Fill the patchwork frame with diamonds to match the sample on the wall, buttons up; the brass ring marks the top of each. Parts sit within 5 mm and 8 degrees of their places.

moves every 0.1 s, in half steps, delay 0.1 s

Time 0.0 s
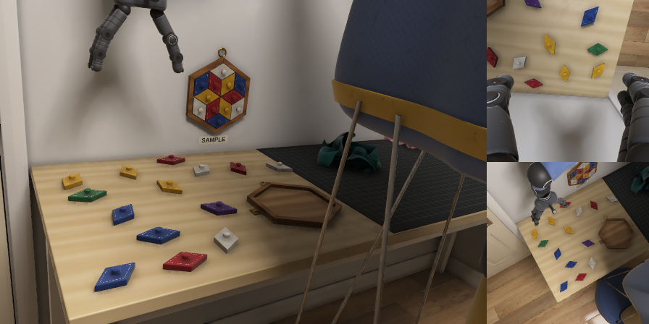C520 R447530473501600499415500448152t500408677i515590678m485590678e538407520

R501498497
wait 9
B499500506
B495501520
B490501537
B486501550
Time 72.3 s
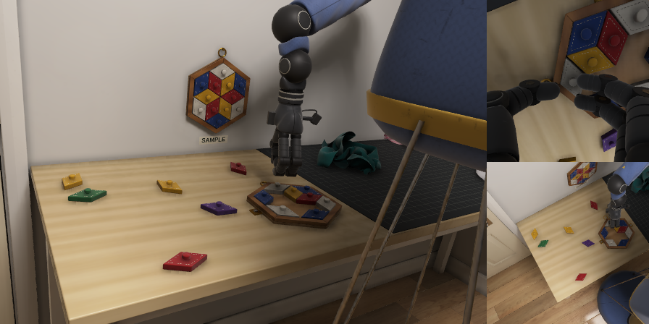C520 R533589490502600498516498401020t500478659i515521660m485520660e599456560

R440498566503514501500e494486501
R437496565501514502500e492494497
R438496567501514502500e493494499
R440500566501514502500
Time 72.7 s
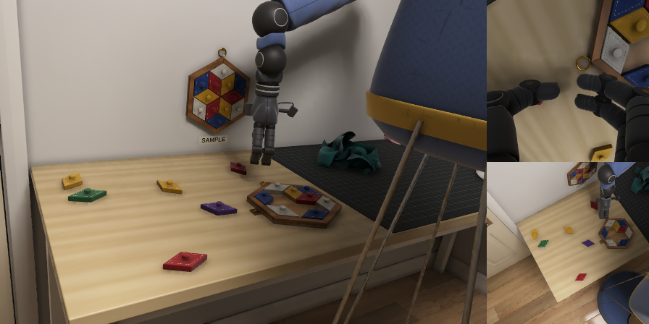C520 R519589505501600499504499400020t500478659i515520660m485521660e597453560

R447508557503514501500
R455514548503514501500
R469518532502512504500
R484516513502508504500
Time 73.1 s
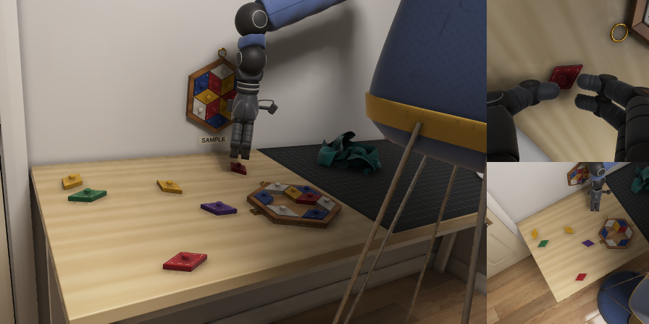C520 R508592518501600499494499400020t500478659i515520660m485521660e593454559

R498508501503504501500
hold
hold
R501498497
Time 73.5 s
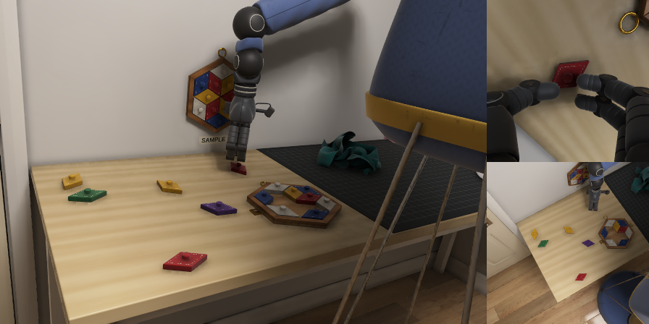C520 R507594519500600500491500400020t500478659i515520660m485521660e593456559

hold
R501510497
R500526496t500502500i500498500m500499500e495512498
R498528496t500505500i500495500m500495500e494518497
R497518499i500495500e499514498
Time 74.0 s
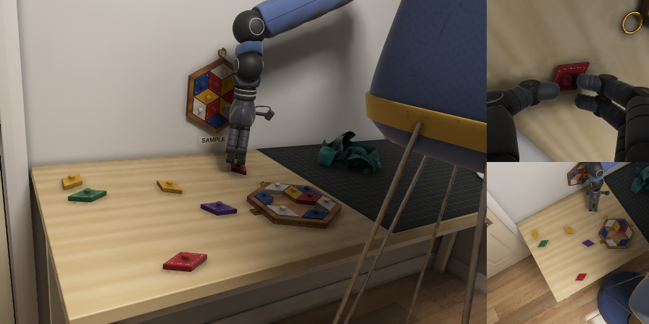C520 R507597518500600500491500400020t500478659i515520660m485521660e592457558

R502508499t500504500i500495500m500495500
R503502496t500503500i500495500m500495500
Rt500503500i500495500m500495500
Rt500499500i500499500m500495500
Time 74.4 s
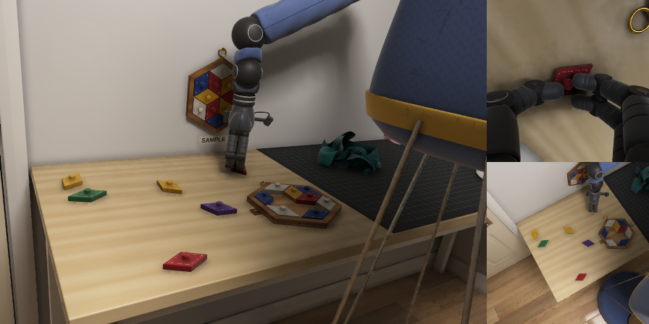C520 R507600519500600500491500400009t500483659i515515660m485515660e591459558

Ri500501499m500495500
Rm500495500
Rt500502499i500498499m500501500
Rt500504498i500496499m500500499
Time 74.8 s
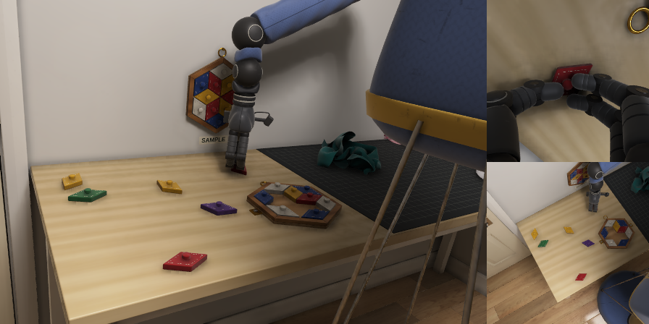C520 R507600518500600500491500400006t500483659i515514660m485509660e591459558

R499496498t500505498i500495499
hold
R501494497
R501488497i500495498m500499500
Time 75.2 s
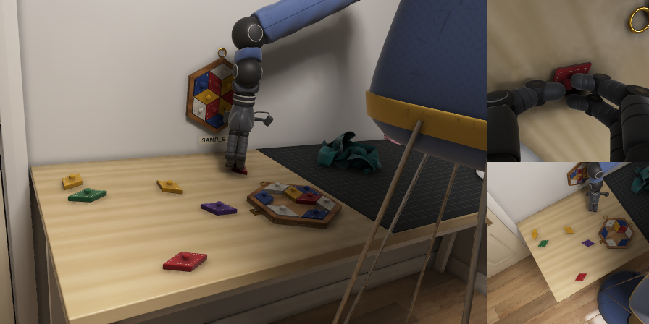C520 R507600519500600500491500400003t500485658i515513660m485509659e591459558

R501478497
R505462488500498500500
R510444477500492500500
R521448455500486500500
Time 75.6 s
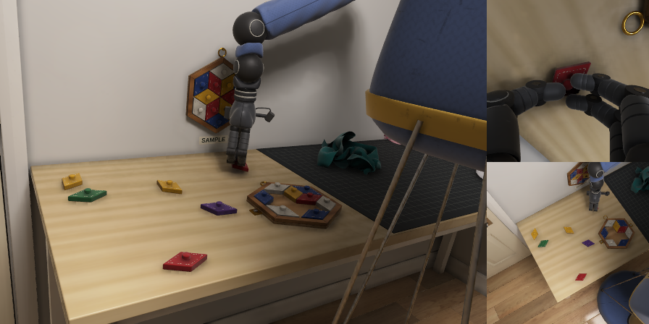C520 R507597518500600500492500400003t500485658i515513660m485508659e593456559

R537466433500484500500e508484503
R544484420500484500500e500492500
R544492416499482498500
R546498415499482498500
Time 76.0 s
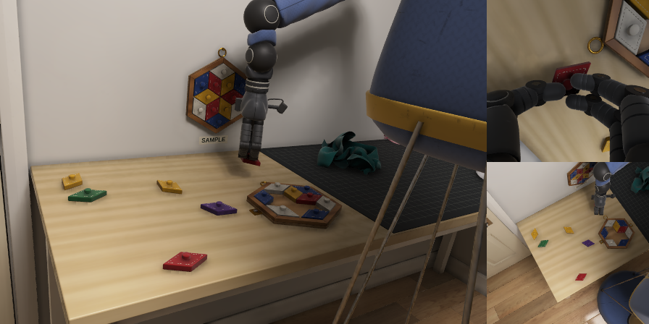C520 R514588508499600500502500400003t500485658i515513660m485508659e594452559

R546500415499482498500
R547500417500482500500e486514496
R545500418500484500500e482512496
R541506424499484498500
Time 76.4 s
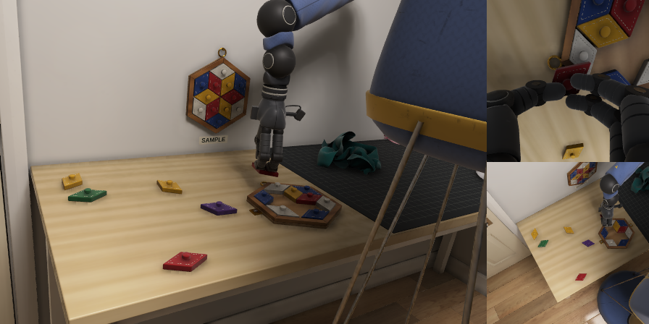C520 R523588490500600500515500401003t500485658i515513660m485508659e591455558

R535516437499482498500
R523522458499486498500
R509518479499490498500
R503510492
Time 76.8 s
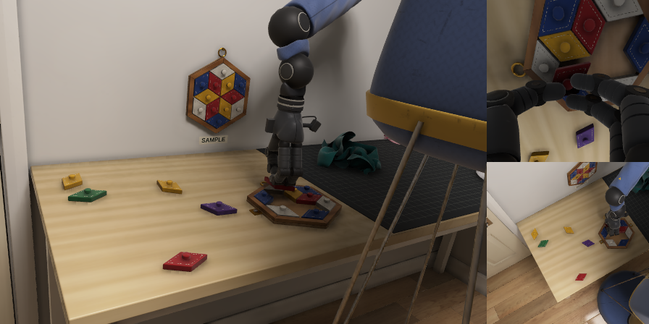C520 R532591475500600500529500404003t500485658i515513660m485508659e585460556

hold
hold
R501502497497504499500
R501510497495506496500
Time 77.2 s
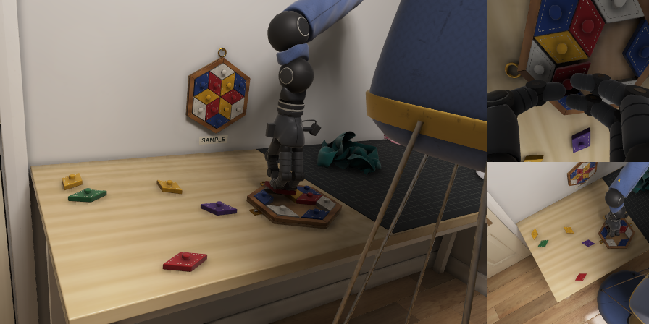C520 R533593474501600500531500405003t500485658i515513660m485508659e585461556

R501518497
R499520498
R498516501
R498510501t500503499i500494497
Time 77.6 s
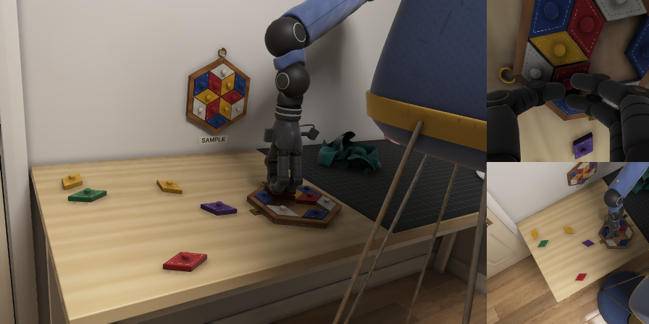C520 R533596474503600497528497404003t500485658i515513660m485508659e586464556

R500504500
R499502498
R499500498
hold
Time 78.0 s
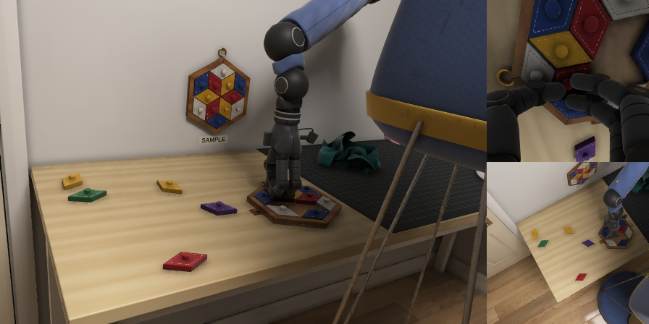C520 R533599474502600497528497404002t500485658i515512660m485508659e586465556

hold
Rt500502500i500496498
R499500498t500501500i500498499
Rt500499500i500501500m500501500e503496501
Rt500498500i500502500m500503500
Rt500496500i500503500m500504500
R501500497t500495500i500504500m500505500
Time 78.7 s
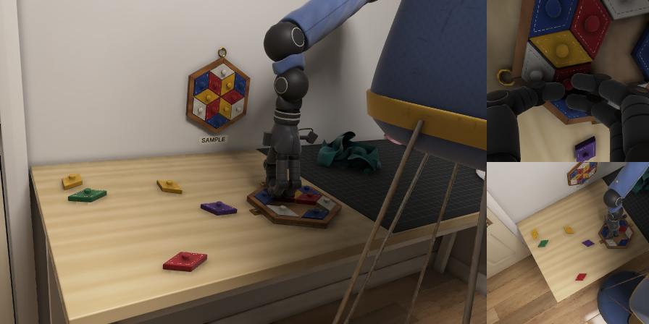C520 R533599475502600498528497404005t500484658i515514660m485509659e586464556

Rt500492501i500507500m500509501
Rt500492501i500506500m500508501
Rt500493501m500506501
R501492497t500495501i500501500
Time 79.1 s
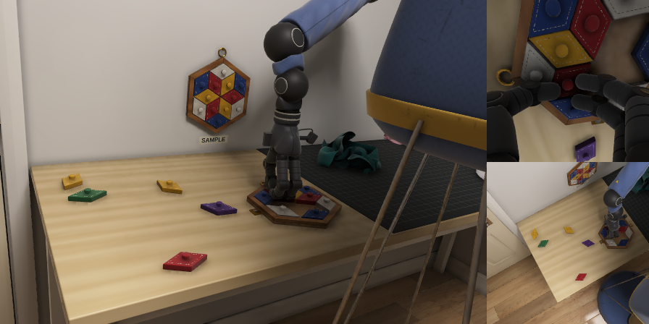C520 R533599474502600498528497404016t500479658i515519660m485516660e586465556

R501482497m500502500
R486466496t500502501
R468452494t500504500
R440458493t500504500
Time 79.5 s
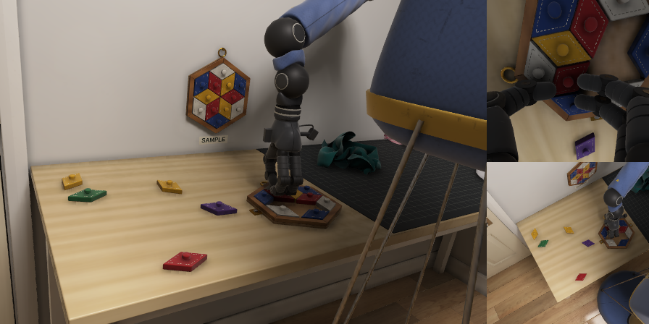C520 R532595475502600498528497404025t500474659i515521660m485520660e585462556

R415474493e440478484
R402488490e429490476
R401494491503498501500e431494475
R401498491e434500474
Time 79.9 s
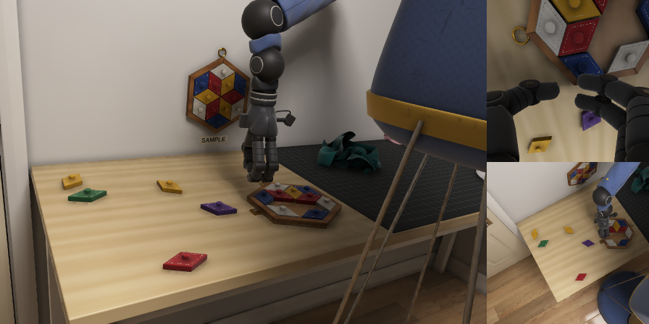C520 R515589473503600498528497404021t500477659i515521660m485521660e572458552

R399496492e435500471
R401498491501498502500e439502471
R401496493e440500468
R401498491e438502465
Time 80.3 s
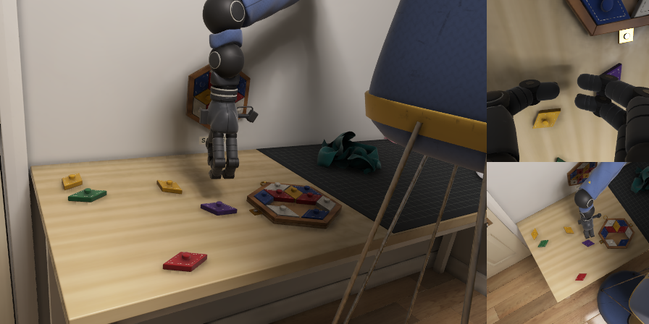C520 R493589472502600498530498405021t500477659i515521660m485521660e556457545

R401498491e440502464
R401498493501498502500
R400496494
R401496491
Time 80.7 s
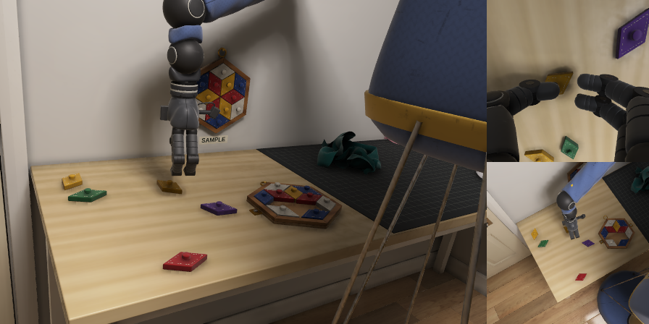C520 R471589471502600498531498405021t500477659i515521660m485521660e542457536

R401496491502500504500
R401498491502498504500
R401498491e436500443
R401498491
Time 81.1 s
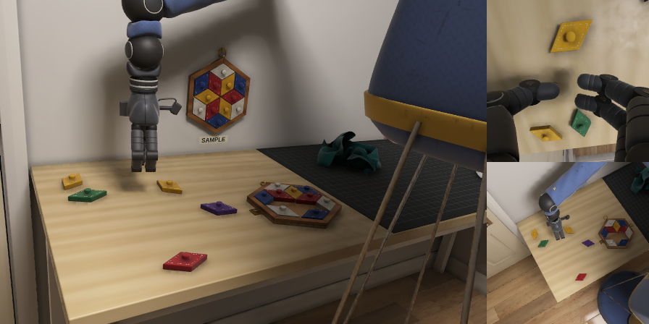C520 R451589469502600498531498405021t500477659i515521660m485521660e529458526

R399496492
R401498493504498503500
R403500492
R412508492
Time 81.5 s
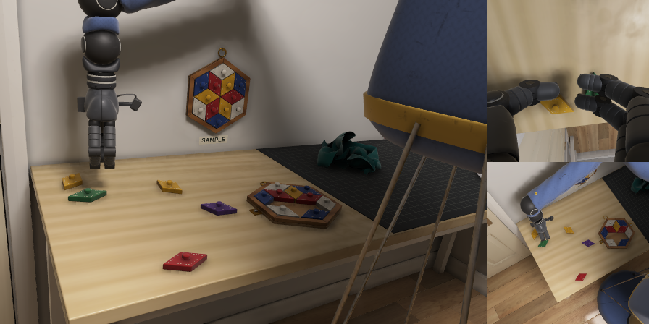C520 R426589468501600499532499405021t500477659i515521660m485521660e515459511

R429516494
R455520496
R480518497502498504500
R496510497
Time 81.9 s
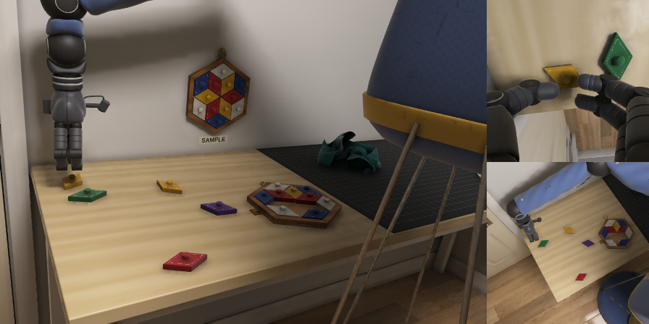C520 R411592467501600499533499405021t500477659i515521660m485521660e505462497

R502502499501500502500
hold
hold
R502514499
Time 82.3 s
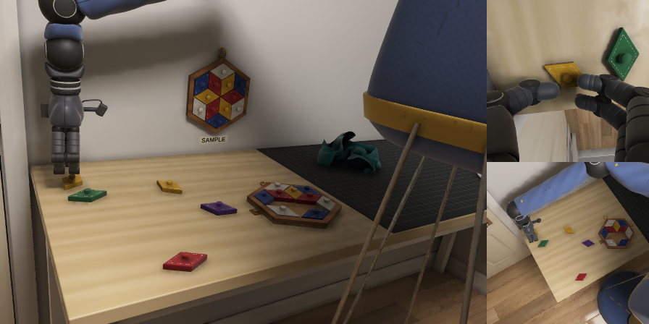C520 R410594467500600500533500406021t500477659i515521660m485521660e505463496

R502528499t500504500i500496500m500496500
R503528496t500505500i500495500m500495500
R501518497i500495500m500495500
R502506499501502502500t500504500i500495500m500495500
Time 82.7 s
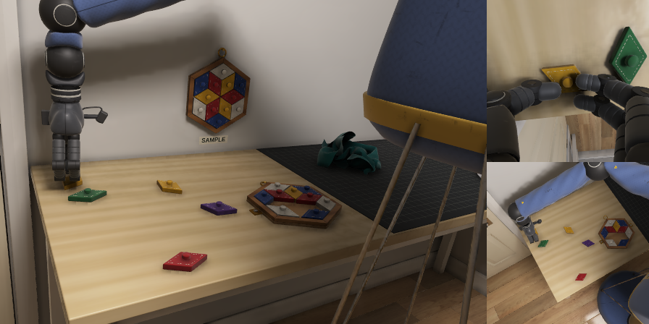C520 R410598467500600500533500406017t500480659i515519660m485519660e505467495

Rt500503500i500495500m500495500
Rt500504500i500495500m500495500
Rt500499500i500499500m500495500
Rt500499499m500495500
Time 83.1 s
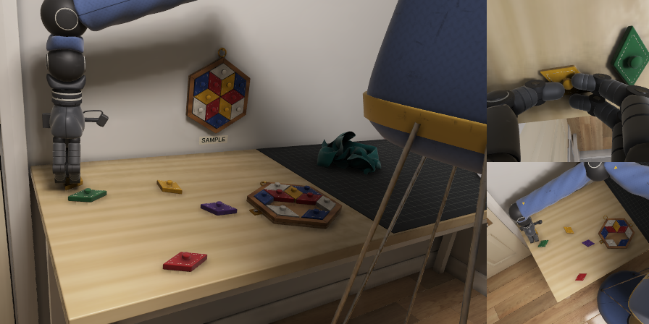C520 R410600467499600500532500405007t500484659i515514660m485513660e505467496

Rt500502499i500498499m500500499
Rt500504498i500496498m500500499
Rt500505498m500500499
R501494497i500496498m500499499
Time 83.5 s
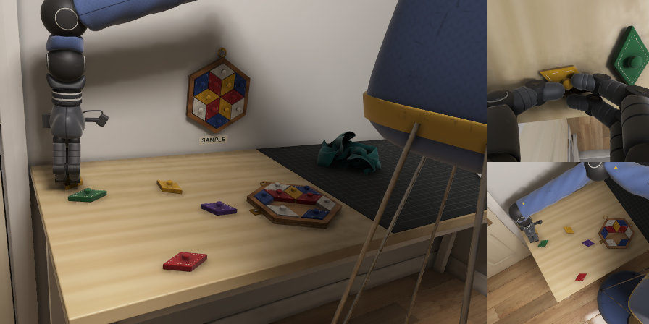C520 R410600467499600500532500405004t500484659i515513660m485509659e505467496

R501486497
R502474499i500495498
R515456499502506499500m500499500e505472513
R532444497500514500500e515464533
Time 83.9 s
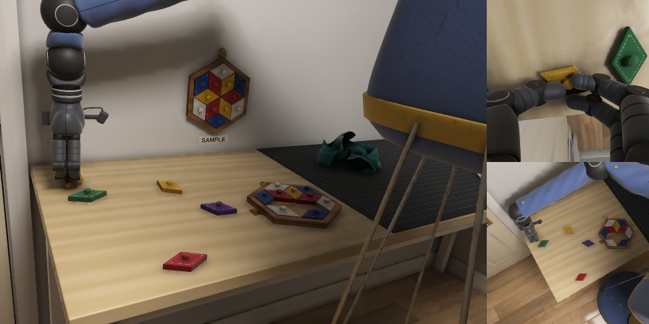C520 R410597467499600500532500405003t500485659i515513660m485509659e505466497

R561452495500520500500e536478556
R587470497499522498500e552494570
R603488498499522498500e558506571
R605496497499522498500e563512569
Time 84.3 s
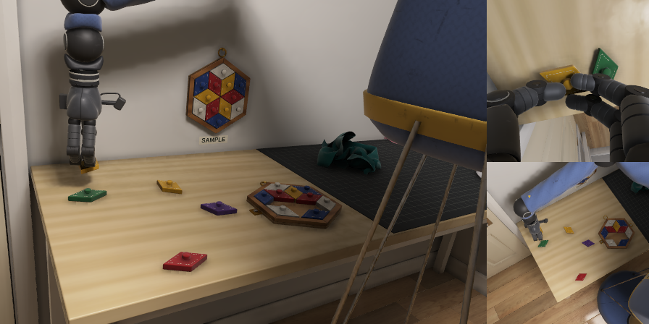C520 R422588467499600501519501402002t500485659i515513660m485508659e513459509

R604500495497524499500e563516564
R603500494497524499500e563514560
R604500495499524498500e559514553
R604500495499524498500e559516548
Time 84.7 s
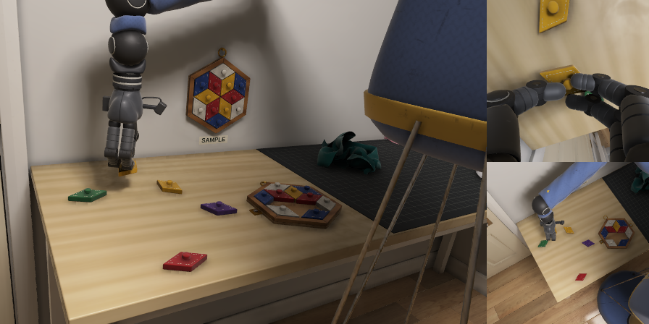C520 R445588466499600500502500400002t500485659i515513660m485508659e528461524

R602500496499522498500e560516545
R602500496499522498500e559506544
R604500495499524498500e546476537
R604498495499524498500e544474533
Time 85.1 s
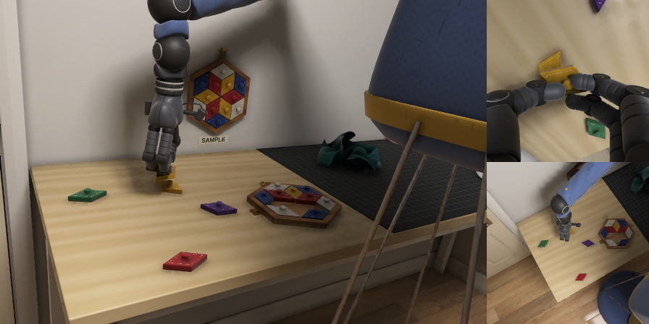C520 R468588466499600501485500401002t500485659i515513660m485508659e541463535

R602498496499522498500e554494535
R604500495498522496500e562510535
R602500496499524498500e563510535
R602500496499524498500
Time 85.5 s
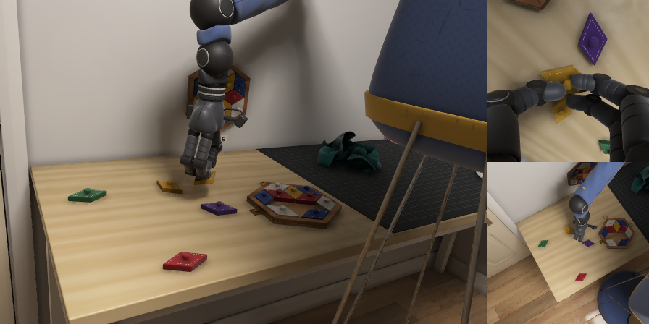C520 R490588466499600500467500405002t500485659i515513660m485508659e553460543

R601498494499522498500
R601498494499522498500
R601500494499522498500
R599502495499524498500e567510524
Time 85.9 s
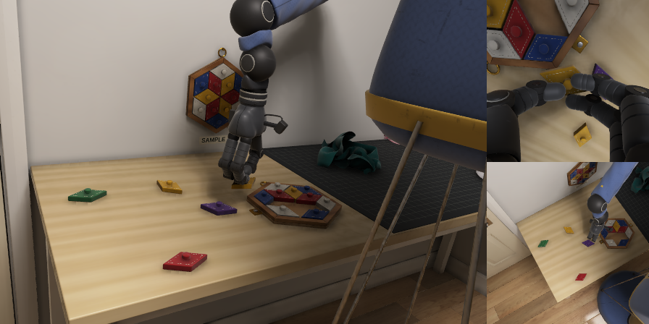C520 R513588466499600500451500413002t500485659i515513660m485508659e567463550

R586510496499524498500e557510518
R566518497500522500500e549518512
R539520497501516497500e533524507
R514516497501510497500e514518502
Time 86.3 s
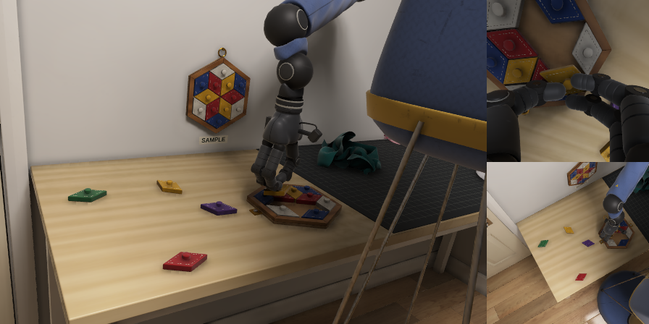C520 R532590465499600500437499423002t500485659i515513660m485508659e579466554

R501508497
hold
R501496497500500500500
hold
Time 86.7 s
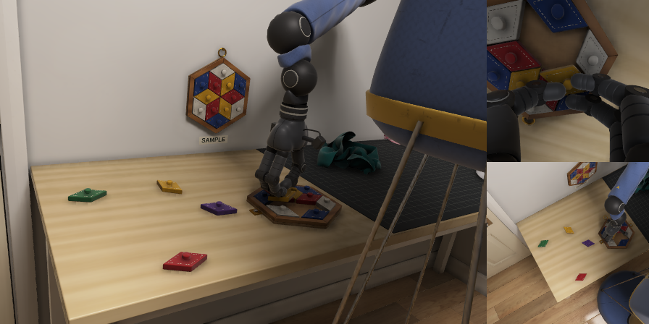C520 R533593465500600500433500426002t500485659i515513660m485508659e580468554

R501498497
R499504498500506500500
R499510498500510500500
R501516497
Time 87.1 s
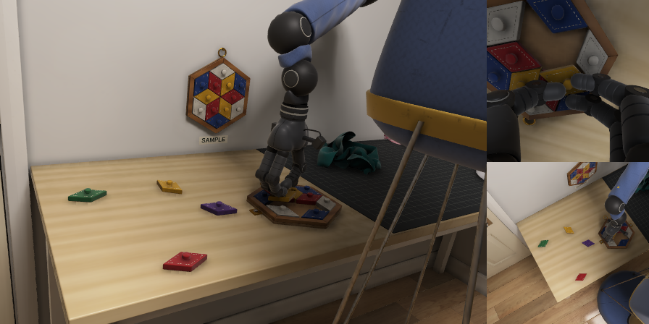C520 R534593465500600500432500427002t500485659i515513660m485508659e580468554

R501520497
R498516496
R496510497
R496504497
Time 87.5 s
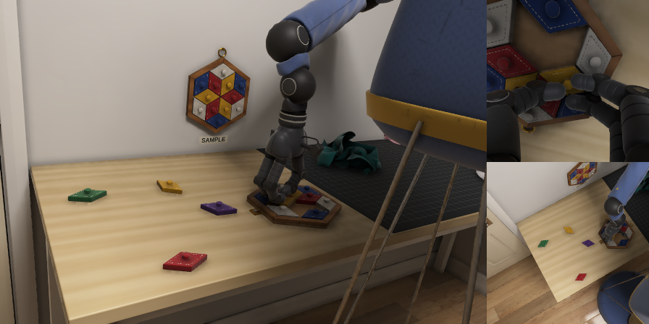C520 R533597465500600500430500429002t500485659i515513660m485508659e581472553

R499502498
R499500498
hold
hold
R501500497t500501500i500497499
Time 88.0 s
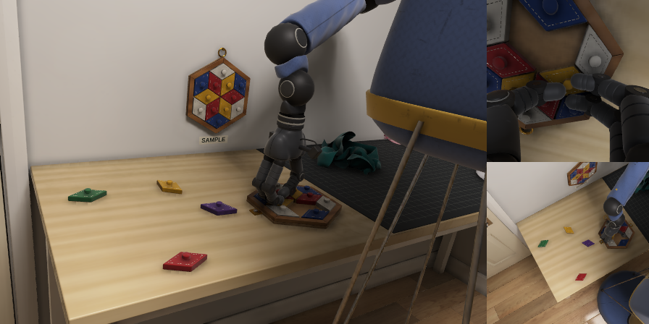C520 R533599465500600500430500429002t500486659i515513660m485508659e581472553

R501502497t500500501i500499500
Rt500498500i500502500m500502500
Rt500497500i500503500m500503500
Rt500496500i500504500m500505500
Rt500492500i500508500m500510500
Rt500492501i500508501m500509501
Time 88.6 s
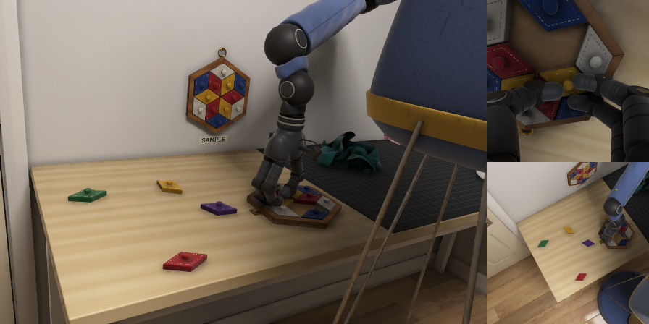C520 R533599465500600500430500429007t500483658i515515660m485511659e581473553

Rt500493501i500507501m500507501
R499492498i500505501
R499484498m500502501
R490468498t500501500i500499500
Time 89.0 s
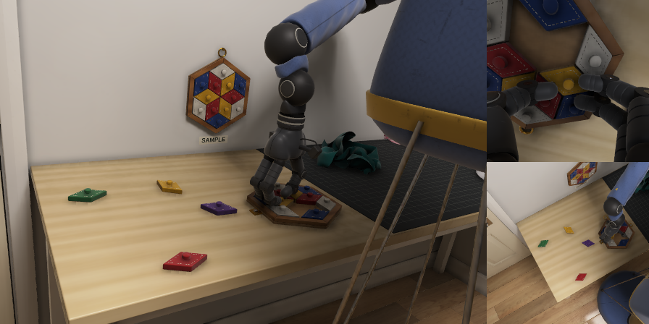C520 R533598465500600500430500429024t500475659i515523660m485520659e581472553

R473454501t500503500i500497500
R446456506e471460497
R420472511t500502500e460468492
R405486512e454482486
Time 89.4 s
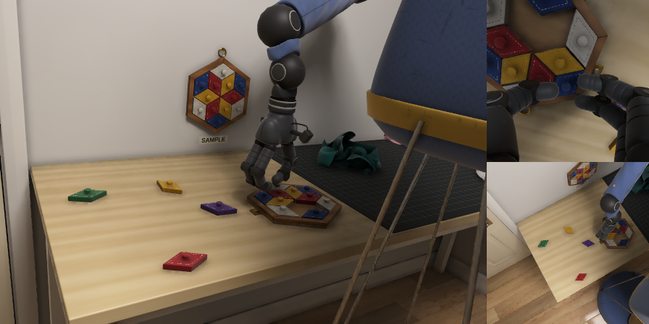C520 R524590467500600500430500429021t500477659i515521660m485520660e577466553

R401494514500498500500e452488482
R401498514
R401498514501498502500
R403496513
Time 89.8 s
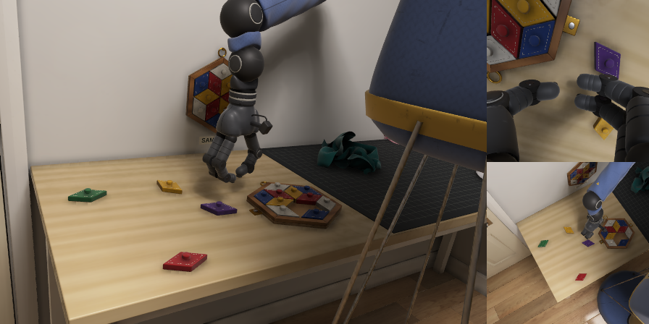C520 R503589470501600500431500428021t500477659i515521660m485520660e565463549

R403496513
R401498514501498502500e450496474
R401498514e446494470
R410504513e454502472
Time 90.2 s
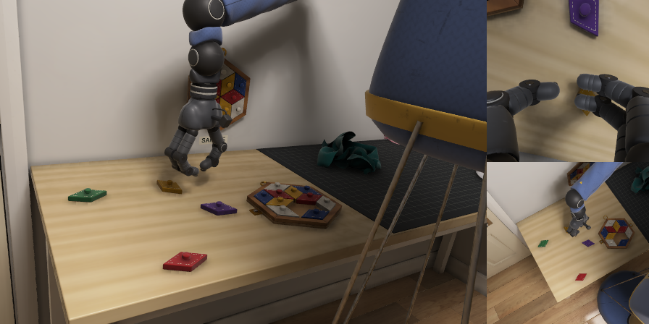C520 R481589474501600500432500427021t500477659i515521660m485520660e553462543

R426514509e462510475
R451520505501498502500
R477516503
R495510498
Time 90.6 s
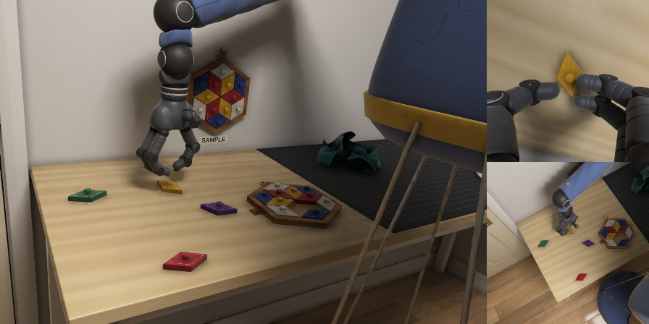C520 R466593476501600500432500427021t500477659i515521660m485520660e544463537

R501504497
hold
hold
R500516496
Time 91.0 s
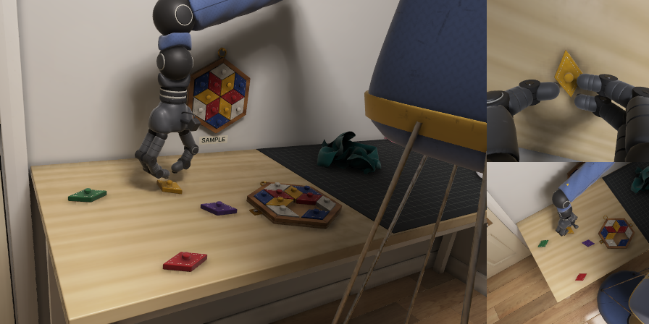C520 R466594476500600500432500426021t500477659i515521660m485520660e544464536

R500530496t500504500i500496500m500496500
R500528496t500505500i500495500m500495500
R499516498i500495500m500495500
Rt500504500i500495500m500495500
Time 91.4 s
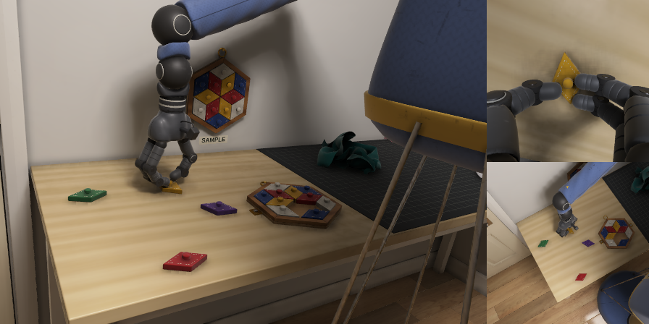C520 R466599475500600500432500426015t500481659i515518660m485518660e543468536

R501500497t500504500i500495500m500495500
Ri500495500m500495500
Rt500499499i500500499m500495500
Ri500500499m500495500
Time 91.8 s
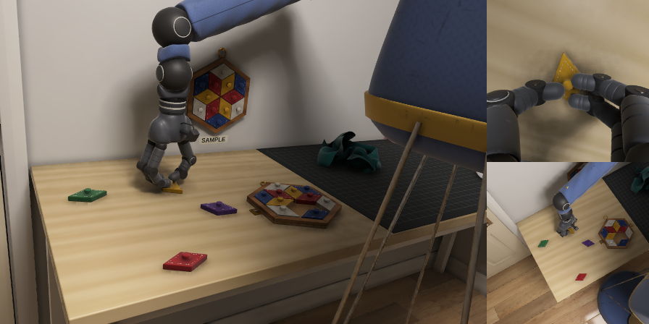C520 R466600476500600500432500426005t500484659i515513661m485511660e543468535

Rt500502498i500497498m500500499
Rt500505498m500500498
Ri500496499
R501494497
